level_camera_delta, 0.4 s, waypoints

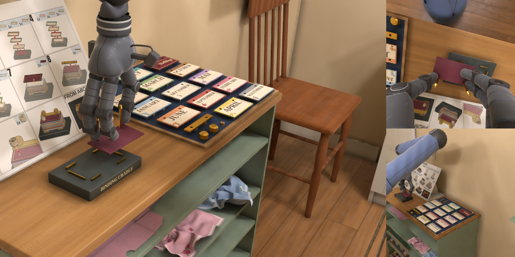R -117 459 883, 0 100 0, -37 0 -93, 56, tips 0 -40 176, 15 31 177, -15 44 178. Camera 1346, 3 46 89, 100 -7 0

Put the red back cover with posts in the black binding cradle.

R470511458500500501485t500508499i500500500m500486498
